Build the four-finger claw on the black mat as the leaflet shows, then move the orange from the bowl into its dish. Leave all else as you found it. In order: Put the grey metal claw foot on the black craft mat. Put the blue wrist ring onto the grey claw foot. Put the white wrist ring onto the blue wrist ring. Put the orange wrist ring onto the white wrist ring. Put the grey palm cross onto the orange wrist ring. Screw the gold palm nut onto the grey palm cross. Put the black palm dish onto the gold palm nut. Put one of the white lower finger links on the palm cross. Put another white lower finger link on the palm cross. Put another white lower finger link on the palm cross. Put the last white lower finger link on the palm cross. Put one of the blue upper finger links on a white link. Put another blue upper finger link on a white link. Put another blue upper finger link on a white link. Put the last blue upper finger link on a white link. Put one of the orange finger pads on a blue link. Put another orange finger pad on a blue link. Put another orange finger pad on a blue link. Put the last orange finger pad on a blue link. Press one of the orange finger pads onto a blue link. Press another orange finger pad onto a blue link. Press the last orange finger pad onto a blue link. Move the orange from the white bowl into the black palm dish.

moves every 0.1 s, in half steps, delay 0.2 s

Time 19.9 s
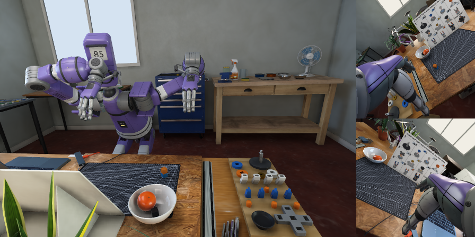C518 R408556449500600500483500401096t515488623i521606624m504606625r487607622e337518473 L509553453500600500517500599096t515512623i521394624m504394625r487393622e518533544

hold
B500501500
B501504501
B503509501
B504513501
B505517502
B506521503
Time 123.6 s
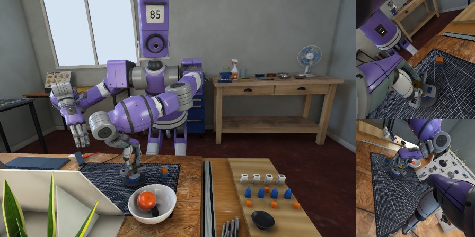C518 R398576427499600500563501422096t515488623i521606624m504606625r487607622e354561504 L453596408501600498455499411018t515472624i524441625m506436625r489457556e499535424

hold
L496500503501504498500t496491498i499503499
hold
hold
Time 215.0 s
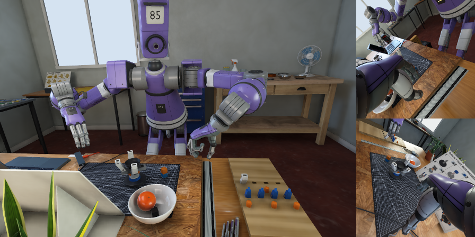C518 R398576427500600500563500422096t515488623i521606624m504606625r487607622e354562503 L524587401499600501592501461032t515476624i524429626m506430625r490460566e582530452

L595524478501474498500e514498521
L585522479498478499500
L575520483498480499500
L554514488499486497500
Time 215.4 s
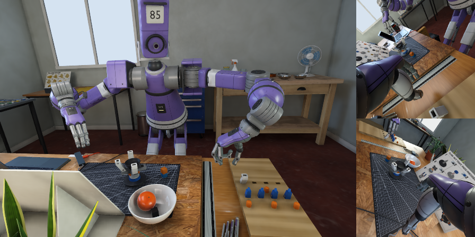C518 R398576427499600500563500422096t515488623i521606624m504606625r487607622e354562503 L545592396499600501598501481032t515476624i524429626m506430625r490460566e586531457

L536510492499490497500
L513504496
hold
L500500500
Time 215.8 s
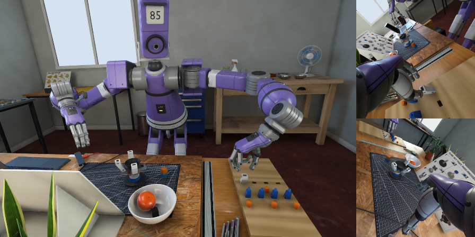C518 R398576427499600500563500422096t515488623i521606624m504606625r487607622e354562503 L556594393500600500600500491032t515476624i524429626m506430625r490460566e586532458

hold
L500502500
L500506500
L497512501
L497520501
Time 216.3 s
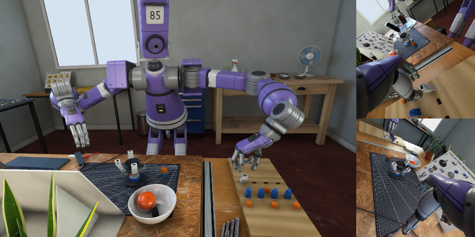C518 R398576427499600500563501422096t515488623i521606624m504606625r487607622e354562503 L556595393500600500600500490032t515476624i524429626m506430625r490460566e586532458

L497528501
L498530499
L500528500
L500518500
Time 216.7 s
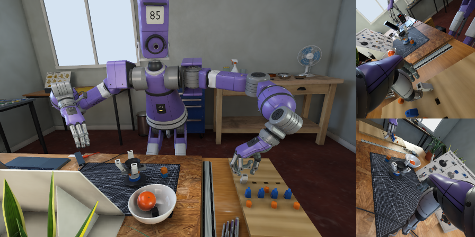C518 R398576427499600500563501422096t515488623i521606624m504606625r487607622e354562503 L555600393500600500600500490032t515476624i524429626m506430625r490460566e586534457

L500510500
L500504500
hold
hold
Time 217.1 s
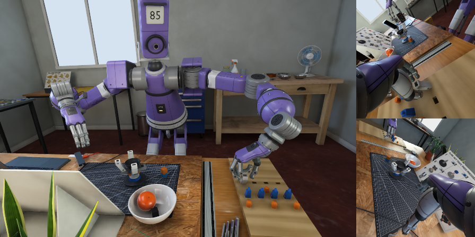C518 R398576427499600500563501422096t515488623i521606624m504606625r487607622e354562503 L555603393500600500600500490032t515476624i524429626m506430625r490460566e585535457

L500500500t500496500i500506500m500504500
hold
Lt500496500i500506500m500504500
Lt500496500i500506499m500504500
Li500506500m500504500
Lt500496500i500506500m500504500
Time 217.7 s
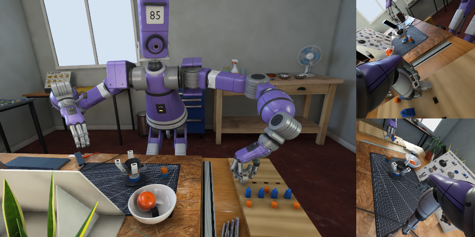C518 R398576427499600500563501422096t515488623i521606624m504606625r487607622e354562503 L555603393500600500600500491022t515472624i524436626m506434625r490460566e585535457

Lt500501500i499500500m500505500
Lm500505500
Lt500498500i499503499m501500500
Lt500492498i500506499m500500499r500500499
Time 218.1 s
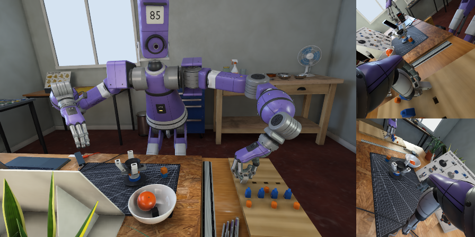C518 R398576427499600500563501422096t515488623i521606624m504606625r487607622e354562503 L555603393500600500600500490017t515471625i524439626m506438625r490460566e585535457

Lt501488498i500507499m500501499r500500497
Lt500492498i499505499
L500498500t500492498i499506498m500503499r500500497
L500494500r500500497
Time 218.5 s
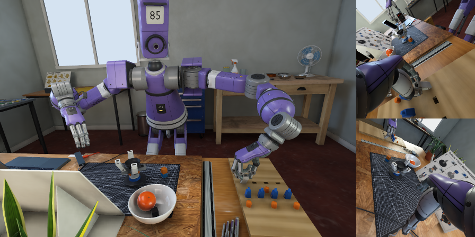C518 R398576427499600500563501422096t515488623i521606624m504606625r487607622e354562503 L555603393500600500600500490016t515471624i524440626m506439625r490460565e585535457

L498484499500498500500t501491498i499507498
L496470498500496500500r500500497
L488458498500490500500
L473452495500482500500r500499497e510476516
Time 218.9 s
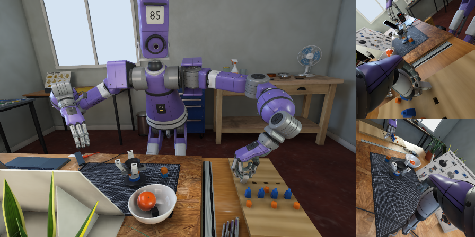C518 R399576427499600500563501422096t515488623i521606624m504606625r487607622e354562503 L555602393500600500600500491016t515471624i524440626m507439625r490460561e586534457

L456454493500470500500t502490498
L440462494501460498500r500499498
L430468495501452498500t502490497m499504498r500499498
L425470497498446499500t502489496i498507497
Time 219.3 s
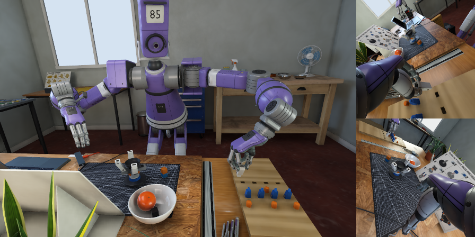C518 R398576427499600500563501422096t515488623i521606624m504606625r487607622e354561504 L548591392501600501600499509016t515470625i524440626m507439625r490459558e588529461

L422474502498444499500t502488496i498508497r500499499
L420476506500446500500t502488497
L417478508500446500500
L418480509500446500500e491484479
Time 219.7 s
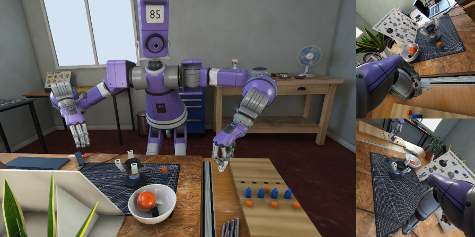C518 R399576427499600500563501422096t515488623i521606624m504606625r487607622e354561504 L531585393503600501588497547015t515470624i524440626m506439625r490458556e590527464

L418482514500444500500
L419484516501444498500
L418484518499446497500
L417486520498446499500
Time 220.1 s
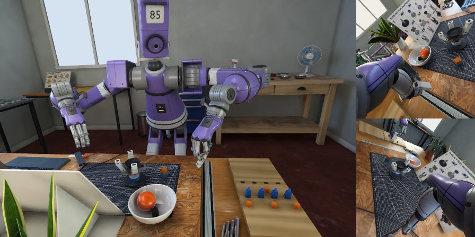C518 R398576427499600500563501422096t515488623i521606624m504606625r487607622e354561503 L513581396503600502562496579015t515470624i524440626m506439625r490457556e586524457

L417490524498444499500e430488418
L415492528498444499500e409486410
L414492532499444497500e392488408
L413496536499444497500e372492413
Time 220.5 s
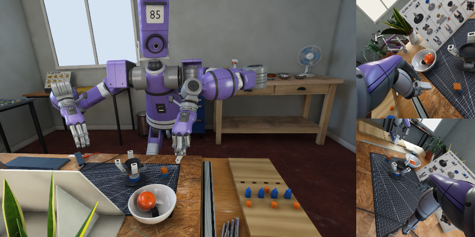C518 R399576427499600500563501422096t515488623i521606624m504606625r487607622e354561504 L496578401504600502525497597015t515470624i524440626m506439625r490457556e571522440

L415496537497446496500e365492425
L422506538499450497500e362488444
L433514533501460498500e381478465
L445524523499470497500e401482478
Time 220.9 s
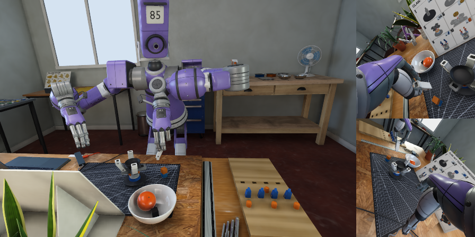C518 R398576427499600500563501422096t515488623i521606624m504606625r487607622e354561503 L477577409505600503485498599015t515470624i524440626m506439625r490457556e543520424

L460528511498482499500e431488489
L474526502500492500500e454480497
L486518497e473486500
L490512497e487496500
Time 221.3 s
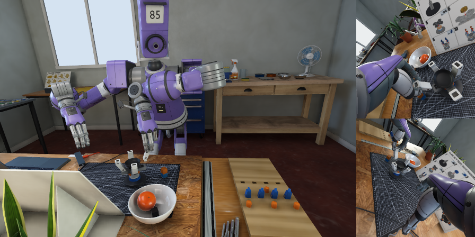C518 R398576427499600500563501422096t515488623i521606624m504606625r487607622e354561504 L466582413505600503465499594015t515470624i524440626m506439625r490457556e526516421

L495504497
hold
L500502500
hold
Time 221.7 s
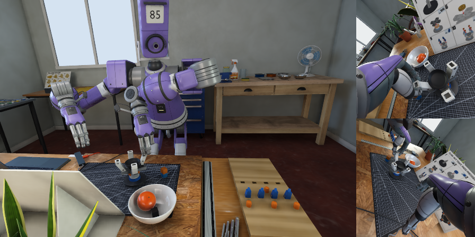C518 R398576427499600500563501422096t515488623i521606624m504606625r487607622e354561504 L465585413506600503465499594015t515470624i524440626m506439625r490457556e524515421

hold
L500500500501496503500
L501502498501494503500
L501504498501494503500
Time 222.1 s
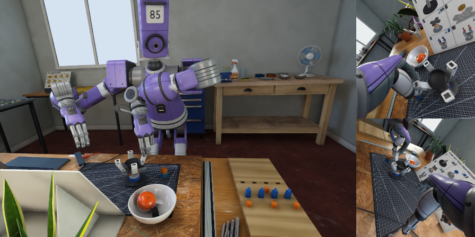C518 R398576427499600500563501422096t515488623i521606624m504606625r487607622e354561504 L465585413505600503465499594015t515470624i524440626m506439625r490457556e524515421

L503504499502492505500
L503504499502492505500
hold
L501502498t503488497i498509497m501503499
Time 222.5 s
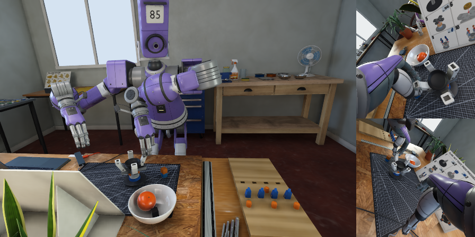C518 R398576427499600500563501422096t515488623i521606624m504606625r487607622e354561504 L465586413501600505459496591015t515470624i524440626m506439625r490457556e525517421

L501500498500498500500
L500500500
hold
hold
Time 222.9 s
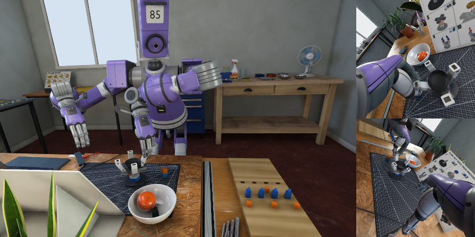C518 R398576427499600500563501422096t515488623i521606624m504606625r487607622e354561504 L465586412501600505458496591015t516470624i523440626m507439625r490457556e525517421

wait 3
L502504501500502500500
L502508501500504500500
L500510500500504500500
L498512499500504500500
